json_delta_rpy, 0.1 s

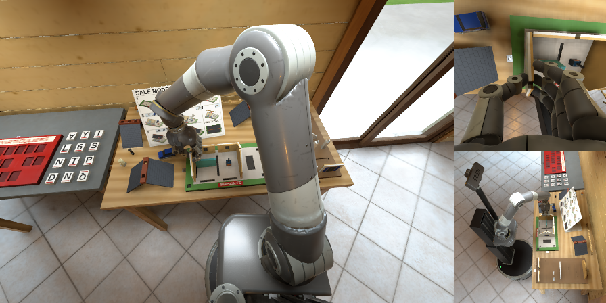R 442 329 134, 1 -10 -99, 12 -99 10, 4, tips 0 -15 175, 30 12 178, 0 12 178, -30 12 178. Base. Head 1 57. Camera 10 158 811, 55 1 -83, 2 -100 0

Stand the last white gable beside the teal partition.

{"arm": {"position": {"x": 0.3, "y": -0.3, "z": -0.6}, "grip": 0.00}}
